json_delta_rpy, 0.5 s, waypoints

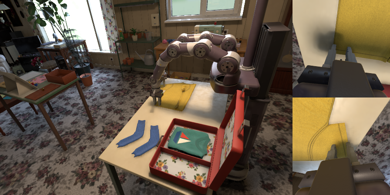R 575 -163 20, 0 -1 -100, 88 47 -1, 30. L 523 121 17, -1 0 -100, -100 10 1, 30. Base. Camera 127 1117 770, 37 -76 -54, -92 -37 -11

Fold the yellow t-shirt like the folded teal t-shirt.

{"right": {"position": {"x": -0.2, "y": 0.6, "z": -6.0}}, "left": {"position": {"x": -0.9, "y": -0.1, "z": -5.4}}, "base": {"forward": -0.2, "left": 0.0, "turn_left": 0.0}}
